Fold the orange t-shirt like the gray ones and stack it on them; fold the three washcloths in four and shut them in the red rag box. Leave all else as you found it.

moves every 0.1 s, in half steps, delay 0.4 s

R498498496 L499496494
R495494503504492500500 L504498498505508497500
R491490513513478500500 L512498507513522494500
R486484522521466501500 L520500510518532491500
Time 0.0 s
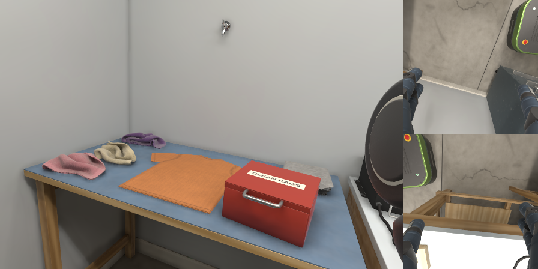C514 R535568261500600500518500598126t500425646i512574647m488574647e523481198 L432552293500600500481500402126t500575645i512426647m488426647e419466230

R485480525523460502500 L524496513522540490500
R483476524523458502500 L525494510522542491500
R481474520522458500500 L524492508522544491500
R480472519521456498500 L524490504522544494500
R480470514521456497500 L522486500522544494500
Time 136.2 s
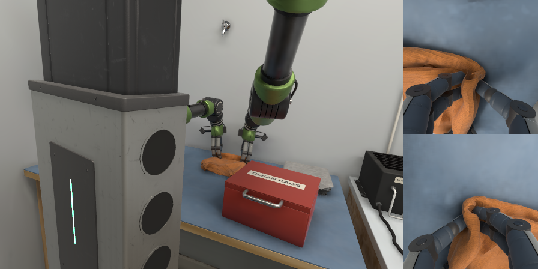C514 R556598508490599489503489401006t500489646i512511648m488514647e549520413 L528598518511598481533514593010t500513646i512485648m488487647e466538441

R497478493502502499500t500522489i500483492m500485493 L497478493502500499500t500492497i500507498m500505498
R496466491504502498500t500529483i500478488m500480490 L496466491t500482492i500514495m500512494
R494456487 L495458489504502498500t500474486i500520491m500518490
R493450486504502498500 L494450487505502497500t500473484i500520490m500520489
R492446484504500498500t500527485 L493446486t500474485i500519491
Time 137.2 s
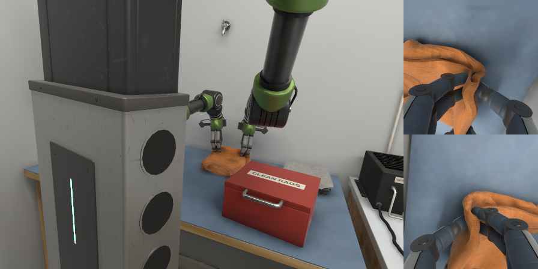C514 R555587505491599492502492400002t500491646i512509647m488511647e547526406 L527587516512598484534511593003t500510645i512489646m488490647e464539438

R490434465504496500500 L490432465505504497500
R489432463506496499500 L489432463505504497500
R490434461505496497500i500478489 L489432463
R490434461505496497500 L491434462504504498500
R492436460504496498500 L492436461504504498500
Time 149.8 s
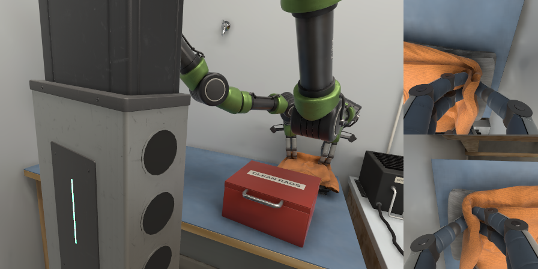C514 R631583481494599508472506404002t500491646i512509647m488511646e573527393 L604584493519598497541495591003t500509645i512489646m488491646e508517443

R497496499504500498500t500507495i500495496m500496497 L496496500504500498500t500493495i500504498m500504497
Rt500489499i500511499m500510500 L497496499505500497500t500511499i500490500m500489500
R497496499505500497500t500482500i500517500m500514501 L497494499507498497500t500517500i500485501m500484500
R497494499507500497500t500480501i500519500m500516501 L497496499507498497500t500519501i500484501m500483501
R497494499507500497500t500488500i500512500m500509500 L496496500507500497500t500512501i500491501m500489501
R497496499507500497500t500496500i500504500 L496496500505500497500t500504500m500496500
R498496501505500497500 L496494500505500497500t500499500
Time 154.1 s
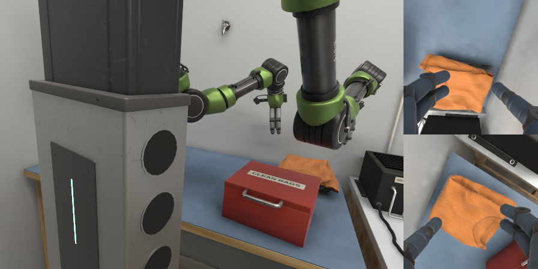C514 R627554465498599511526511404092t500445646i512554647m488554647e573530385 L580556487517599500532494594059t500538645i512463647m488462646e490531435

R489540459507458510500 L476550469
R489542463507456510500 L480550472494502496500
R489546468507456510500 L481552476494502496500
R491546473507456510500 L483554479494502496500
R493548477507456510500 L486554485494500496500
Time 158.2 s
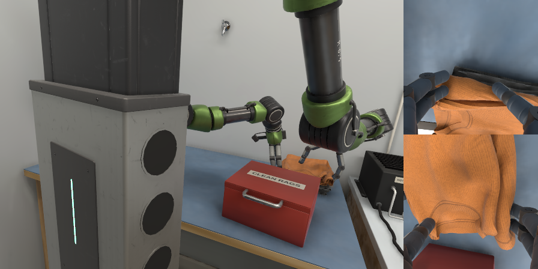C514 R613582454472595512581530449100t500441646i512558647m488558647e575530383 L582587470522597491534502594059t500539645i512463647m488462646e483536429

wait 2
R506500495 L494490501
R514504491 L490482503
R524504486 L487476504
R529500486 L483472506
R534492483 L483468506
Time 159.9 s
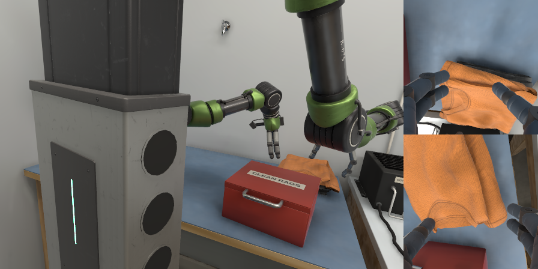C514 R620573451476596514579528445100t500441646i512558647m488558647e577530381 L578573473522597491534501594059t500539645i512463647m488462646e481536430

R496454524497532488500 L482454504503500507500
R500456531497532488500 L482456504
R502460532497530488500 L484458503501500506500
R503464534497528488500 L487462504501500506500
R503468534497526490500 L487464504503500505500
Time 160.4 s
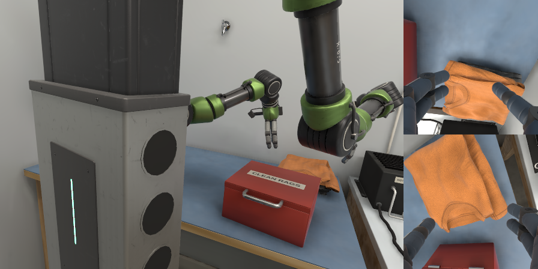C514 R619563454486598516571521433100t500441646i512558647m488558647e573532381 L575564475518598493534501594059t500539645i512463647m488462646e483536431

R503472534497524490500 L487468502
R503478530498520492500 L487472502502500504500
R501484520499514494500 L491480500
hold
hold
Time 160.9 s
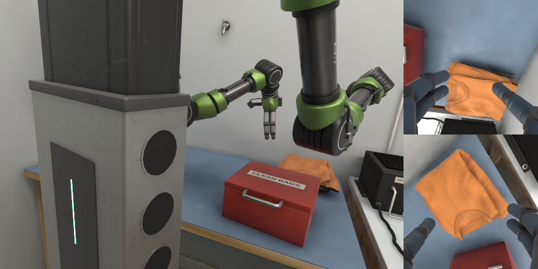C514 R620556461497599515558515420100t500441646i512558647m488558647e572531383 L572556476514599494534501594059t500539645i512463647m488462646e485535432

R498498501
hold
hold
R498502492501498502500t500503500i500497500m500496500 L500502496498494501500t500496500i500504500m500504500
R500508487504496503500t500511500i500489500m500488500 L502504490494490501500t500495500i500505500m500505500
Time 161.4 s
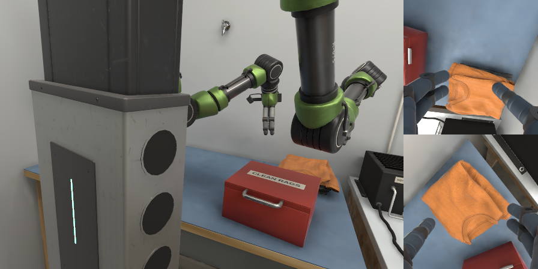C514 R621553464501599515552512415100t500441646i512558647m488558647e572531385 L571553476513599494534501594059t500539645i512463647m488462646e485534432

R501512479504496505500i500489500m500488500 L506508484492484502500t500495500i500505500m500505500
R500516478505496506500t500511500i500489500m500488500 L506510481490480503500t500495500i500505500m500505500
R499518476505494506500t500511500i500489500m500488500 L508512480487478502500t500496500i500504500m500505500
R500518473505494506500t500511500i500488500m500488500 L508514480487476502500t500494499i500505499
R500520473506494508500t500511500i500488500m500488500 L510516480486474503500t500498500i500502500
R500522473506494508500t500512500i500488500m500494500 L510518480486472503500t500495499i500505499m500504499
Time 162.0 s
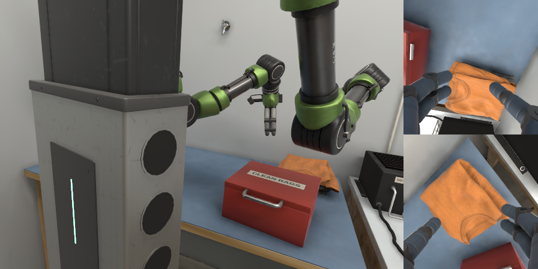C514 R621555462498599517553515417078t500452646i512547647m488546647e571532383 L572555474512599492527505596049t500533645i512468647m488467647e487534432

R500526473506494508500t500507498i500495499m500495499 L511520477486472503500t500501500i500500501m500501500
R499528474506492508500t500503500i500497500m500497500 L511524477484470503500i500499500
R499528474507492510500t500506499i500496499m500495499 L511526477484468503500i500498500
R499530474507492510500t500513497i500489498m500490498 L512528479481466502500t500501501
R498532477509492509500t500502500i500498500m500498500 L513530480481466502500
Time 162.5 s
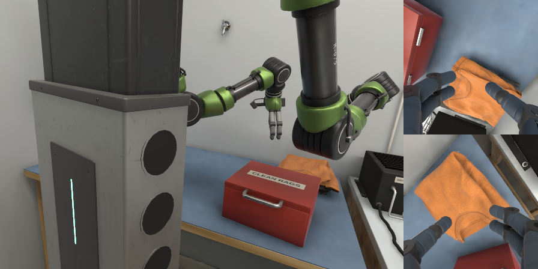C514 R622560457492598521556521420047t500468646i512531647m488533646e571533379 L575558470513598484509515599038t500528645i512473646m488472646e490532432

R498532479510492511500t500497501m500501501 L513532480481466502500
R498532481510492511500 L511532481482466504500
R498532483508492512500 L512534483482466504500
R497534486507492510500 L512534483482464504500
R497534488507492510500t500499500 L513536485481464502500
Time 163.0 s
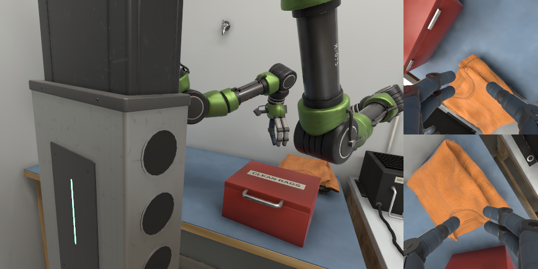C514 R622566452484595525558530424036t500473645i512527646m488527646e571534375 L578564465515596476486527595042t500530646i512471646m488471647e493530433

R497534490509492509500 L512536488481466502500
R497534493509492509500 L513536489483466502500
R498534496 L513536489486470503500
R496534497504496505500 L511536490487474502500
R496532500 L510538493
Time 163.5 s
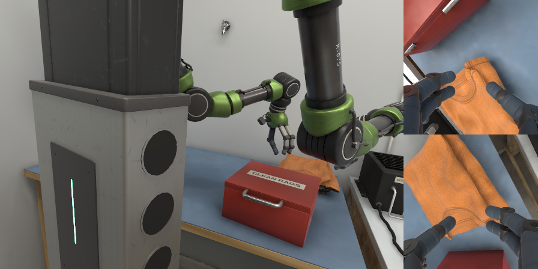C514 R622573450476592530560538430041t500470645i512528646m488528647e573534374 L581571462520593468463538585042t500530646i512471646m488471647e496528434

R494532501 L511538495496490500500
R494530501 L509538496
R494528501 L508536494
R492526502 L510532493
R490522503 L512526492
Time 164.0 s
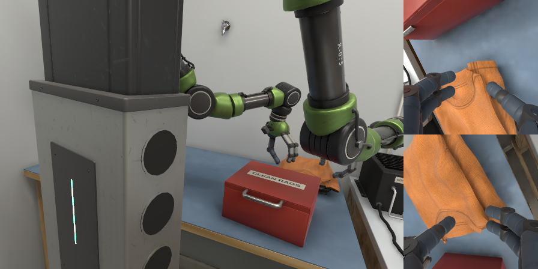C514 R621580449471590532560543433042t500470645i512528646m488528647e574533374 L584579460524590464450543575042t500530646i512471646m488471647e498527436

R488518503 L514522491
R487516504 L514516491
L510510493
L511510495t500499500
Ri500501501
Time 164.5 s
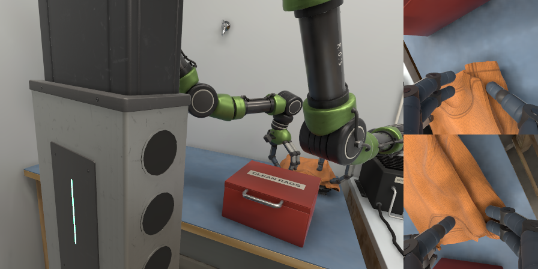C514 R620586450472590532560543433042t500470645i512528646m488529646e574534374 L586586459524590464449543574042t500530646i512471646m488471647e500525436

Ri500502501m500502501 Lt500498500
Lt500498500
Lt500497500
Lt500497501
Ri500503501m500503501
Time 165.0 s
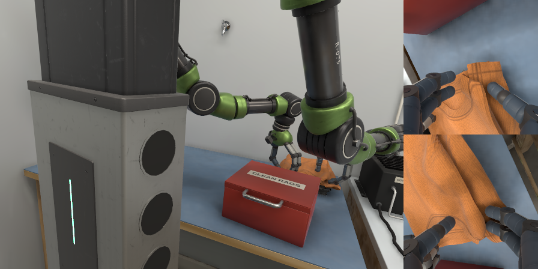C514 R619586450473591532561542433041t500470645i512528646m488528646e573533375 L587586459523591465448542574043t500531645i512471646m488471647e502524436

Lt500497501
hold
R496510500 Lt500496501
R494512501m500503502 L511510495
Ri500503502 L511512495
R492514502m500504502 L513514494
R492516502i500503502 L512516492
Lt500496500
hold
L511510495496504495500
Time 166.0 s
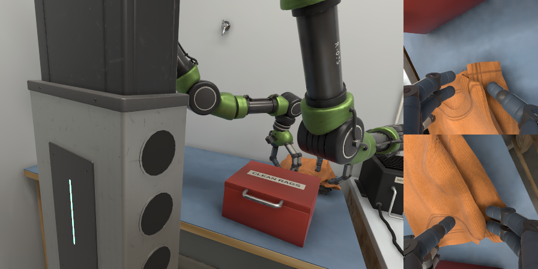C514 R619586450473591532561541432042t500470645i512529647m488529647e573533375 L587586459523591466448542574042t500531646i512471646m488471647e503524436

Lt500495500
Ri500502501
hold
Lt500494500
hold
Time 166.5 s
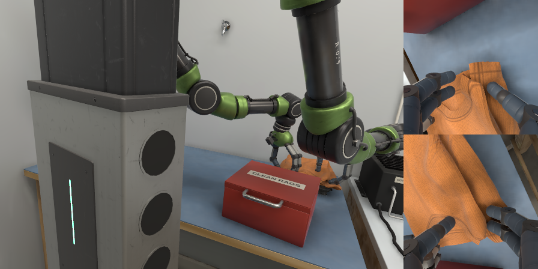C514 R620586450474591531561541432043t500470645i512529647m488529647e573534375 L587587459523591465448541575043t500531645i512471646m488471647e503523436

R491514500m500502501 L510508493
R491510500 L508504494
R493508499 L506500495
R493504499 L505498496t500493500
R493502499i500501501 L506496495
R489502501 L510498493
R486504503m500501501 L514498491
R484504503 L514498491
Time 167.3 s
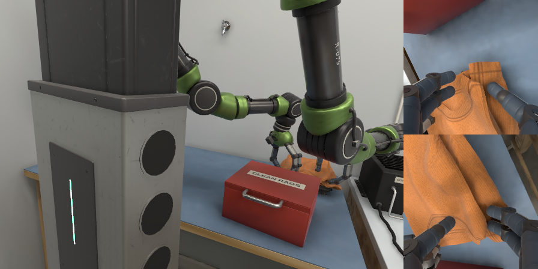C514 R619586450473591531561541432043t500470645i512530647m488530647e573534375 L587586459523591465448542575043t500531646i512471646m488471647e503524436

R482504504i500499500m500500501 L514498491t500494499
R482504504 L514500491
R484504503 L516500492
R485504505 L514500493
R485504505m500501500 L514500491t500495499
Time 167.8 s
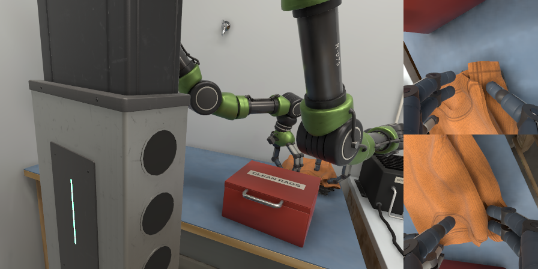C514 R618585451472591531561542432043t500470645i512530647m488530647e572534374 L589586458523590464449543575042t500530646i512471646m488471647e503523436

R485504505m500501500 L514500491
R484504503m500500499 L514500491t500496499
R484504503 L514498491
R484504503i500500499 L514498493t500497499
R485504505 L514498493
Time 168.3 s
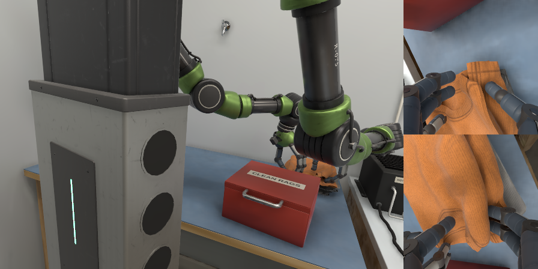C514 R616586452472591532561542433042t500470645i512529647m488529647e571535374 L591586457524590464449543575040t500529646i512471646m488471647e505522436

R487502504m500501501 Lt500498499
hold
R492502502i500500501
hold
Lt500498500
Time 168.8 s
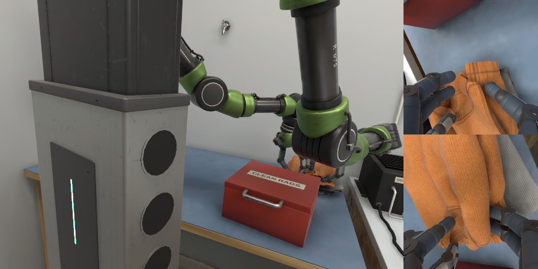C514 R614586453472591532561542432042t500470645i512529646m488529646e569535374 L594586455523590464449543574040t500529645i512471646m488471647e507520436

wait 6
Lt500498501
hold
hold
hold
hold
Lt500499500
Ri500500501
hold
Lt500499499
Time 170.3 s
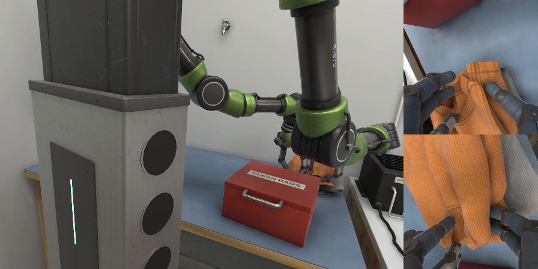C514 R614586453472591532561542432042t500470645i512529647m488529647e569535374 L594586455524590464449543575041t500530645i512471646m488471647e508520436

hold
hold
hold
Rm500502501 Lt500499500
hold
hold
hold
hold
Lt500499501
Rm500502500
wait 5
Ri500500499
hold
hold
Rm500501501 Lt500500499
Ri500500501
R495500498t500494500i500507501m500508501 L499498498
R496494497t500486500i500517501m500518500 L496490500
R500488496i500519500m500521500 L490480503
R508484494i500519500m500521499 L485474505t500499501
R514480491i500516499m500517499 L479468508t500500501
R515478490i500512499m500513499 L478466509
R512472492 L478460509
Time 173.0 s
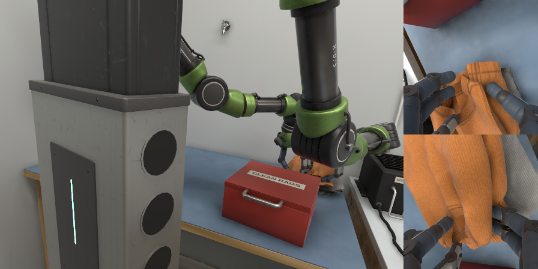C514 R613585453472591532561542433055t500462646i512534646m488534646e569535374 L594585455524590464449544575042t500530645i512471646m488471647e507520436

R506468495i500498500m500499500 L478456509
R502462499i500492501m500492501 L476454510
R499458503i500491501m500490501 L474452510
R500456504 L474452510
R500456504 L471452510504504500500
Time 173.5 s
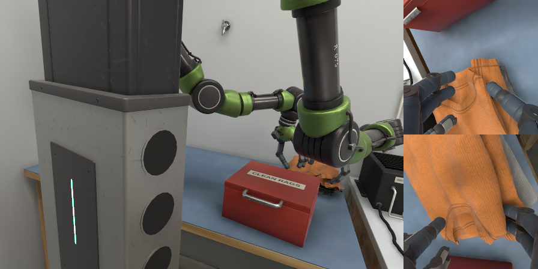C514 R616581452472590532560543433080t500456645i512552646m488554646e571535374 L591579457524590464450544575042t500530646i512471646m488471647e504523436

R501454506499500498500m500498500 L468456511508510498500
R499454507496504495500 L464458513514516497500
R498454510493508490500 L464458517519520498500
R497456512489510487500 L460460519521524498500
R497458517488512484500 L460462519521524498500
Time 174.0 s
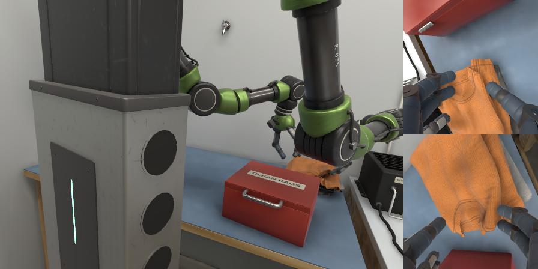C514 R617573452472591532560542433071t500456645i512544647m488544647e571534374 L586570459524590464450543576042t500530646i512471646m488471647e500525436

R498460519488512484500 L460464522521524498500
R499462521488512484500 L460468524521524498500
R498464523489512486500 L459470525521524497500
R499464525489512486500 L459472525521524497500
R497466526489512486500 L459474526519522498500
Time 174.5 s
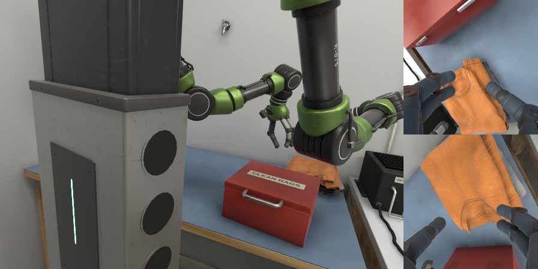C514 R617564455482595527559532426070t500456645i512544647m488544647e570534376 L578561463521594474464532588042t500530646i512471646m488471647e495529434

R499470525489510487500 L460478524517520498500
R499472525492510488500 L463482525517518498500
R499476525492508488500 L464484522515516499500
R498478523493508490500 L468486520514516497500
R498480519494506492500 L471488518513514498500
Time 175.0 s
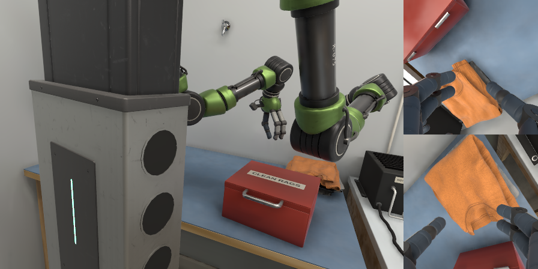C514 R618558459492598520556521420070t500456645i512544647m488544647e570533380 L571556468519597483478521595042t500530646i512471646m488471647e489533432

hold
R498492505498502496500
L494498501
hold
hold
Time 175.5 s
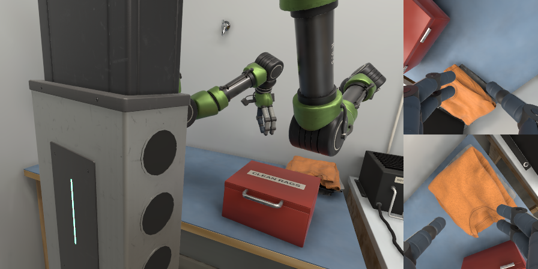C514 R618554464499599515552513416070t500456645i512544647m488544647e570532384 L565553473519598491489511599042t500530646i512471646m488471647e484535431

hold
R497494499 L497494499
R497482499e501482502 L497482499e503482501
R497464499e501464502 L499466498e503464501
R497446499e501448502 L499448498e503448501
R496434497e502442504 L497434499e505442502
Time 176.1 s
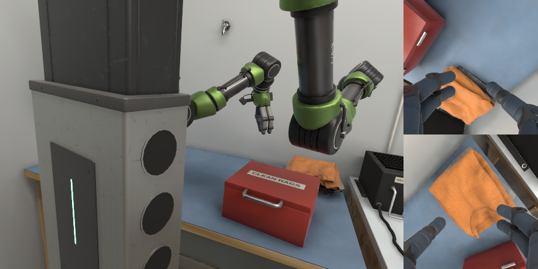C514 R618553464501599515552513416070t500456645i512544647m488544647e570532384 L564553473519598492490510599042t500530646i512471646m488471647e484535431

R496432497e504440505 L497432499e506440504
R497436499e504440503 L497436499e504442503
R498438501e502440504 L497438499e504442503
R498442501e502442504 L497442499e501442502
R497442499e501442502 L497442499e503442501
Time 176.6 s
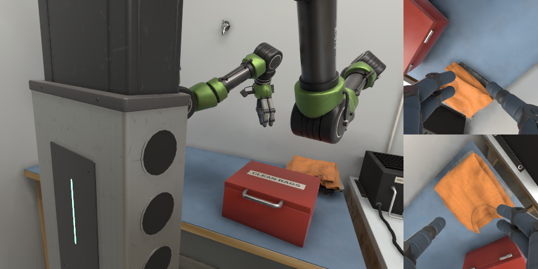C514 R618543464501599515552513416070t500456645i512544647m488544647e570523384 L564543473519598492490510599042t500530646i512471646m488471647e484526431

R497444499e501442502 L497444499e501442502
R497442499e501442502 L497444499e501442502
R497444499e501442502 L497446499e500442500
R497452499e497444499 L497454499e497444499
R497468499e497458499 L497468499e497458499
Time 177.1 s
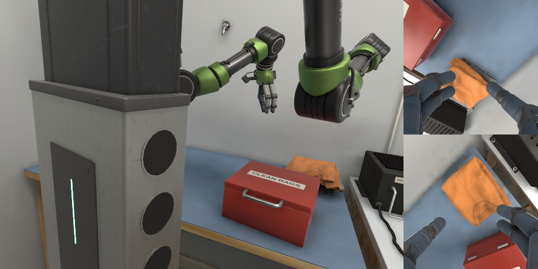C514 R618532464501599515552513416070t500456645i512544647m488544647e570512384 L565531473519598492490510599042t500530646i512471646m488471647e484515431

hold
hold
hold
hold
B499501500
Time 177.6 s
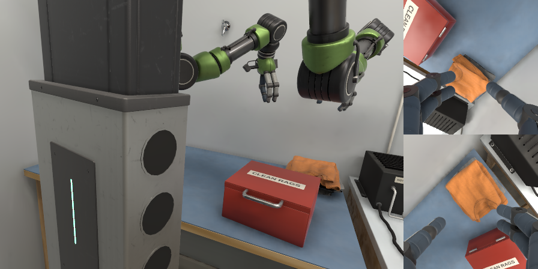C514 R618524464501599515552513416070t500456645i512544647m488544647e570502384 L564524473519598492490510599042t500530646i512471646m488471647e484505431

B495506503
B487514509
B479524515
B471533520
B465539523
B460544526
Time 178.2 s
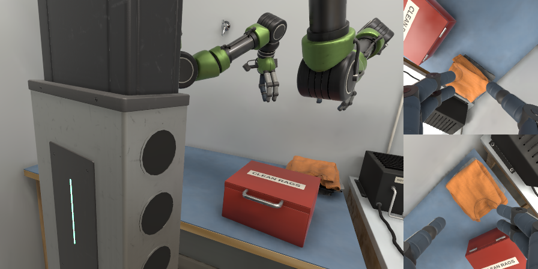C514 R617524465500599515553513416070t500456645i512544647m488544647e566502384 L563524474518598492490510599042t500530646i512471646m488471647e479505430

B457546528
B457547529
B459544528
B463541525
B468536522
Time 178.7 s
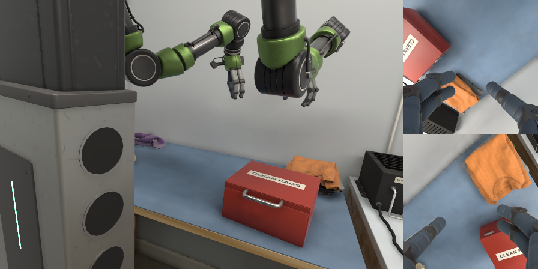C514 R579523472499599515560512421070t500456645i512544647m488544647e535502388 L525523476519598493481510598042t500530646i512471646m488471647e445505426

B474529518
B481520513
B490511506
hold
hold
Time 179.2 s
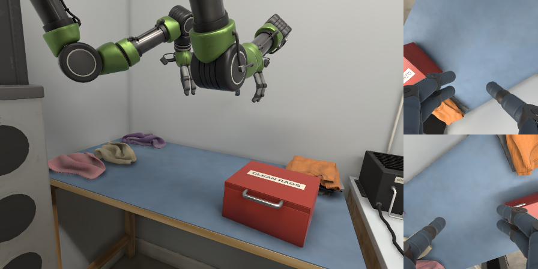C514 R539523477498599515567512427070t500456645i512544647m488544647e506502389 L485523476520598495472510596042t500530646i512471646m488471647e412505419

hold
hold
hold
hold
hold
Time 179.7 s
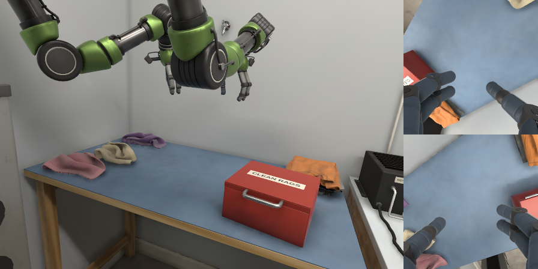C514 R533524477497599515568513428070t500456645i512544647m488544647e502502389 L479523475520598495471510595042t500530646i512471646m488471647e408505417

hold
hold
R510504484503504501500t500504500i500496500m500496500 L491506495500496500500t500501500i500499500m500499500
R519504466505510502500t500512500i500488500m500488500 L480510490500494500500
R527506449507514501500t500512500i500488500m500488500 L466514485501490502500
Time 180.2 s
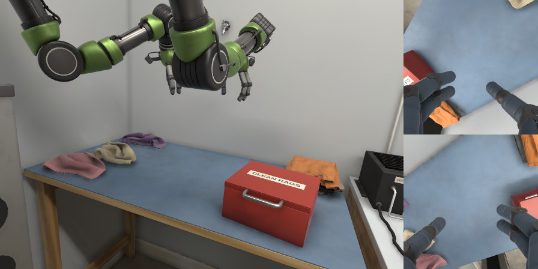C514 R532523477498599515568512428070t500456645i512544647m488544647e502502388 L478523475520598496471510595042t500530646i512471646m488471647e408505417

R529508441510518502500t500511500i500488500m500488500 L461516483501490502500
R533510435510520502500t500506499i500495499m500495499 L458520483501488502500
R536514432510520502500t500503500i500497500m500497500 L459524484501488502500
R538516428510522502500t500506499i500495499m500495499 L456526483501486502500
R538518424512524503500t500513497i500490498m500490498 L454526482501484502500
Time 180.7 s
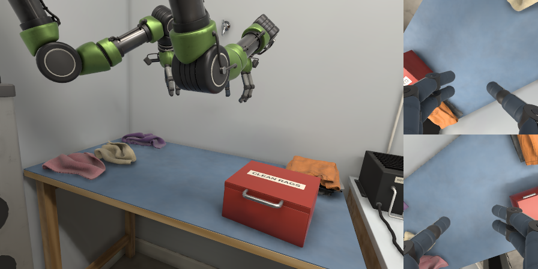C514 R536524472498598518564515425050t500466646i512533647m488533647e501505383 L475525474520598496467510594043t500531646i512470646m488471647e405507415

R536520418512524503500t500503500i500498500m500498500 L448528481502484504500
R533520413514526502500t500496501i500502501m500502501 L446528480504484503500
R531522409514528502500 L443530479504482503500
R530524406514528502500t500495501 L442532477502482504500
R525526405515528504500 L439534476501482502500
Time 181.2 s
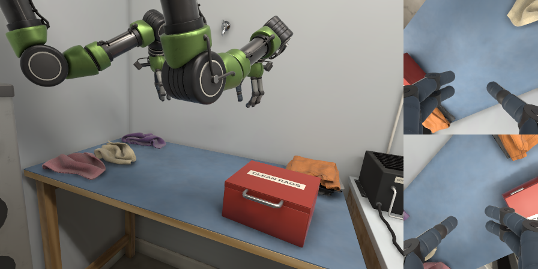C514 R544528458499597526552522417029t500478644i512524645m488524645e496509370 L467530471519598499458509590044t500531646i512470646m488471647e397509410

R523526405515530504500 L439534476501480502500
R517528403515532504500 L438534477502480504500
R510530402515532504500 L438534477502480504500
R504530403515532504500 L437536475502480504500
R498530401515532504500 L437536475502480504500
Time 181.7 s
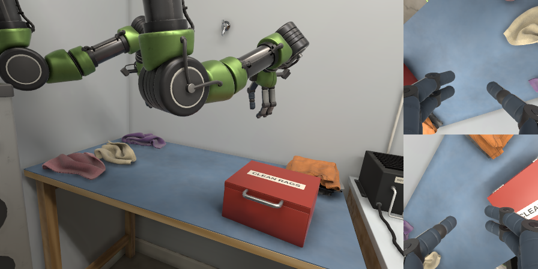C514 R550532440502593535535532412039t500471646i512527647m488527647e486512357 L456537466517599502448507585044t500531646i512470646m488470647e388512404

R493530399517534503500 L437536475502480504500
R489532394517536503500 L438536477502480504500
R484532390517536503500 L438534477501480502500
R481532387518536505500 L438534477502480504500
R478534391518536505500 L439534476502480504500
